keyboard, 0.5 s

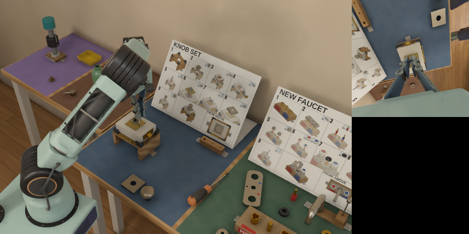R -121 988 1134, 2 100 1, -63 1 -77, 8. Base. Camera 1963, 1 66 75, 100 -1 0

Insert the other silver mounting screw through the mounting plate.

> a3 x8
